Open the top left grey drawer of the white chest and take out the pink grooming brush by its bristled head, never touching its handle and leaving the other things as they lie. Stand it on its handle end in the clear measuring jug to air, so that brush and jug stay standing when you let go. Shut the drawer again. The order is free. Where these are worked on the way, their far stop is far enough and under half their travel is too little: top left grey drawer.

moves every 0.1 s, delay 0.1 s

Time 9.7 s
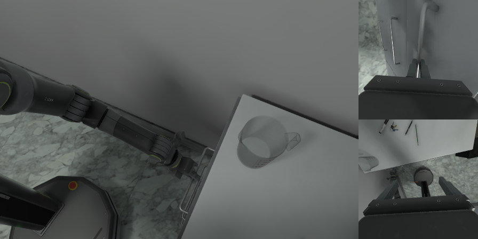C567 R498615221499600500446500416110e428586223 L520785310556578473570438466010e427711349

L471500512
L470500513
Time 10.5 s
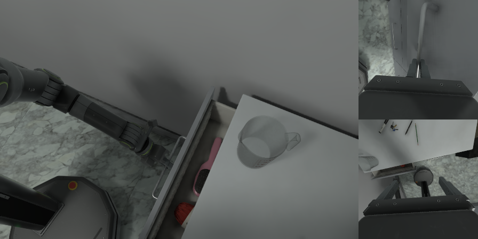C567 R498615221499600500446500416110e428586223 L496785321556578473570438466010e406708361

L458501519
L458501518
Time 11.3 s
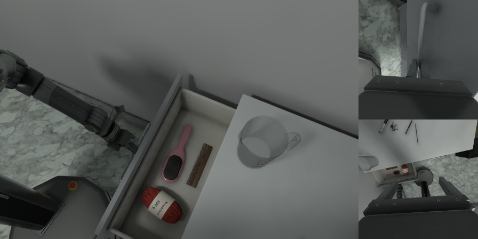C567 R497615221500600500446500416110e428586223 L468785335556578473570437466010e382699371

L482502508
L486502506
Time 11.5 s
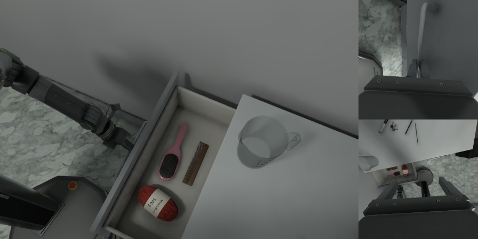C567 R497615221500600500446500416110e428586223 L465785336556578473570437466010e379697371

hold
hold
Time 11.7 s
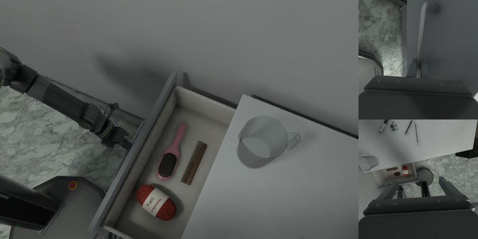C567 R497615221500600500446500416110e428586223 L463785337556578473570437466010e378696372

hold
hold
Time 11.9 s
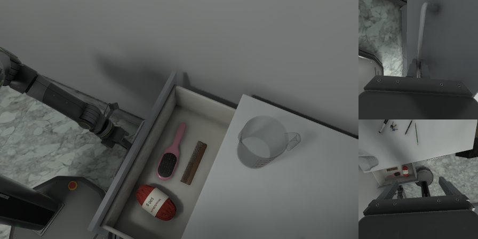C567 R497615221500600500446500416110e428586223 L463785337556578473570437466010e378696372

hold
hold
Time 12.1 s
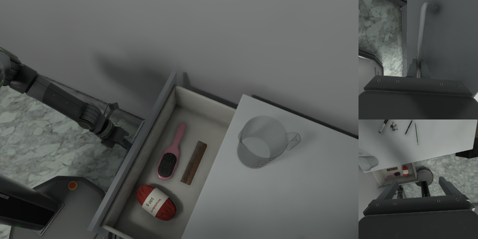C567 R497615221500600500446500416110e428586223 L463785337556578473570437466010e378696372

hold
hold
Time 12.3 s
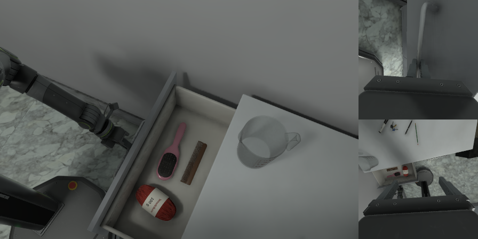C567 R497615221500600500446500416110e428586223 L463785337556578473570437466010e378696372

L493502503501500501520
hold
hold
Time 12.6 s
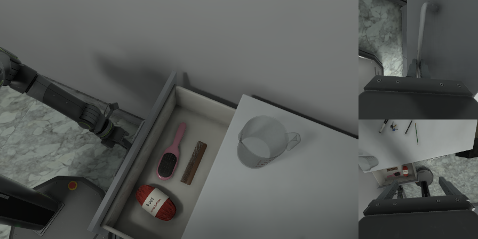C567 R497615221500600500446500416110e428586223 L463785337556578473570437466010e378696372

L495500501
hold
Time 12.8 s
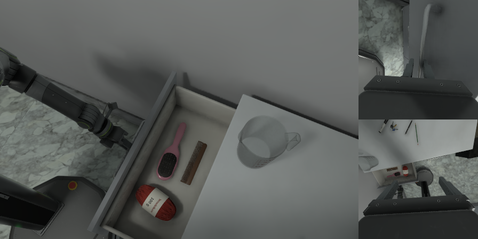C567 R497615221500600500446500416110e428586223 L462786338556579473571438466030e378696372

L500499499
L500498499
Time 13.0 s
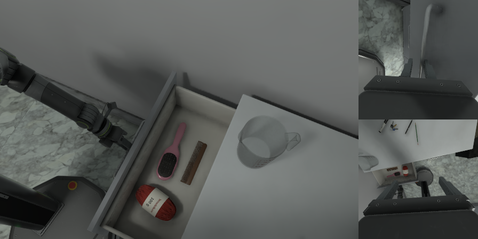C567 R496615221500600500446500416110e428586223 L461785338556579473571438466030e377696372

R497500499 L500494499
L496488501
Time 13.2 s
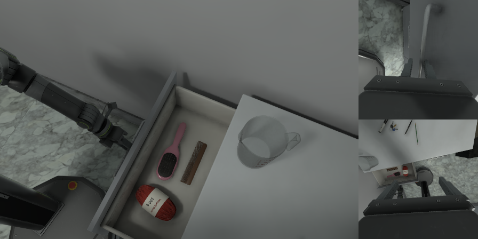C567 R497615221500600500446500416110e428586222 L462785338556579473571438466030e378696372

L487478505
L479469509502500500500
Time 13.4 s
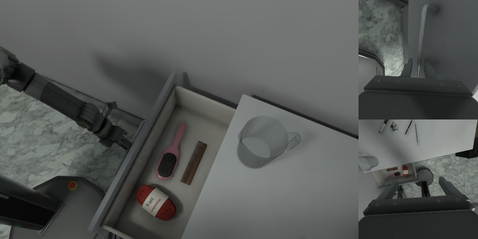C567 R497615221500600500446500416110e428587222 L462783338555579473571438466030e377695373

L476461508504501501500
L480456504506501502500
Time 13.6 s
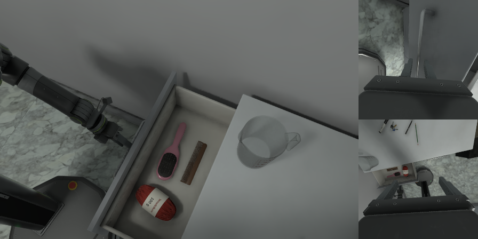C567 R497615221500600500446500416110e428587222 L457776340555579474571439465030e372689377

L491454499508500501500
L503455494510499500500
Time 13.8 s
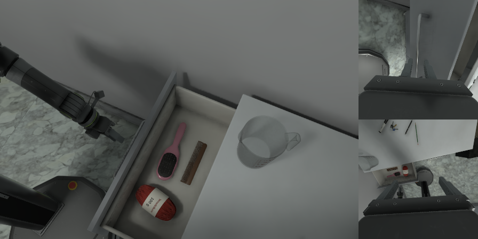C567 R496615221500600500446500416110e429587222 L453767341554581477572442461030e368683381

L517459489510498500500
L528464486510497500540
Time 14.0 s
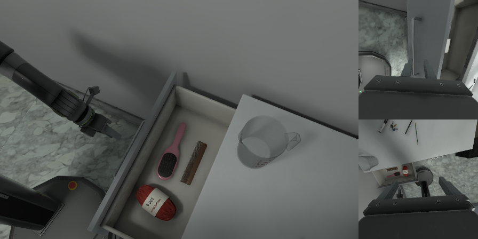C567 R496615221500600500446500416110e429588222 L453757340554583484572445458030e367680383

Re498497503 L535469484510496500540
L538475483510496500540
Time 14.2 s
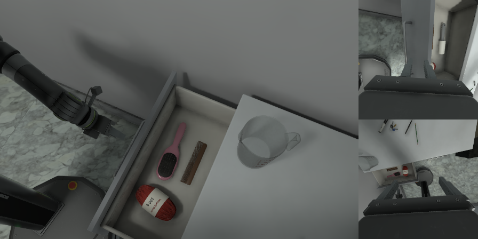C567 R496615221500600500446500416110e429588222 L459749337554584491573448455030e372684382

L540481483511496501540
L542489483511496503540
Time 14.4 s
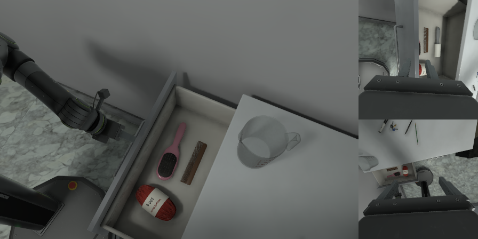C567 R497615221500600500446500416110e428587222 L468743333554584499574452454045e381692379

L543498483511495505533
L541508484510494507500
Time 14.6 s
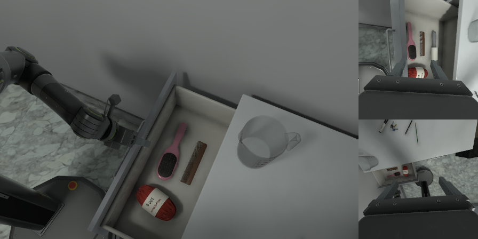C567 R497615221500600500446500416110e428587222 L478740329552585508577457452074e393701371

L535521486509494508500
L528532489508494509500
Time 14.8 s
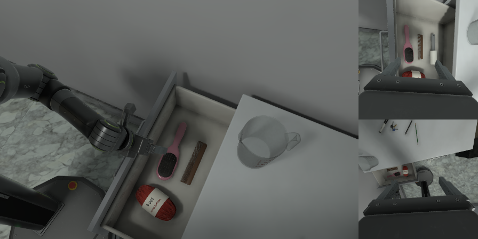C567 R497615221500600500446500416110e428587222 L487742325547586517581465453093e405708361

L518540492506494509500
L510545495505495509500
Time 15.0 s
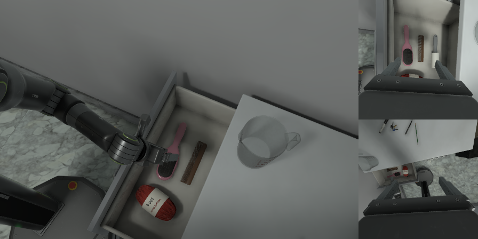C567 R497615221500600500446500416110e428587222 L494750323540588525585474455093e413712352

L502549497505496509500
L497549499505496509500
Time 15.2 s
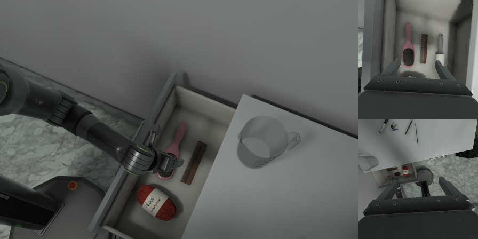C567 R497615221500600500446500416110e428587222 L497760321533590530589482457093e418714345

L493546500504496508500
L492540500503496507500
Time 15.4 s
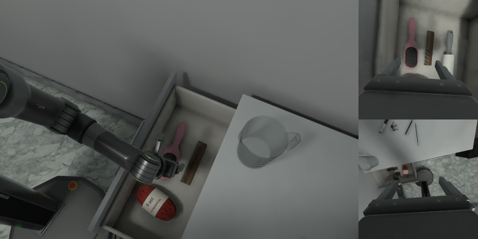C567 R497615221500600500446500416110e428587222 L497771321525590535591490459093e420715340

L493528501502498505500
L494515501501499503500
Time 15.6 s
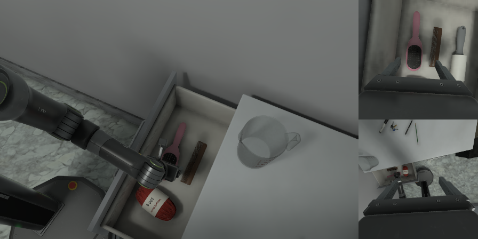C567 R497615221500600500446500416110e428587222 L495781321519591538592497462093e422715336

L496506500
hold
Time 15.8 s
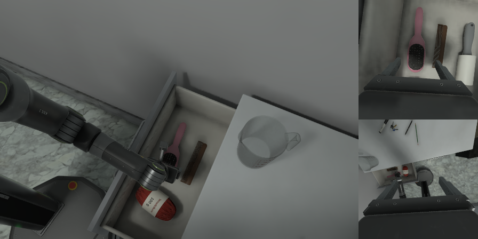C567 R497615221500600500446500416110e428587222 L494785322516591539593500463093e423715335

hold
hold
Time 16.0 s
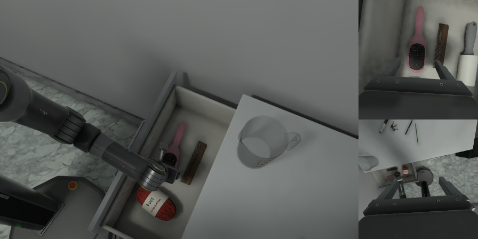C567 R497615221500600500446500416110e428587222 L494785322516591539593500463093e423715334

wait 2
L498498500
hold
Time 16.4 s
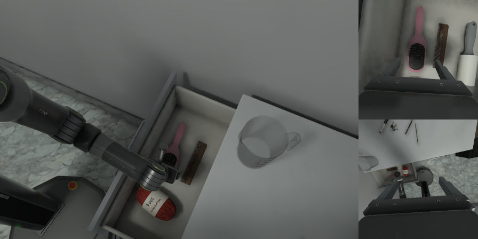C567 R497615221500600500446500416110e428587222 L494785321516591539593500463093e423715334

L498498500
hold
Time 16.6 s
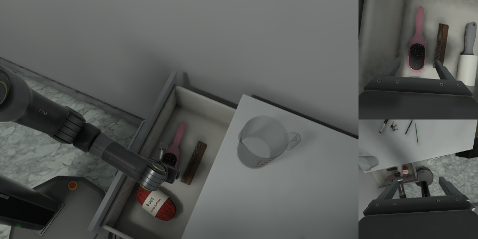C567 R497615221500600500446500416110e428587222 L494785322516591539593500463093e423715334

hold
L498504500
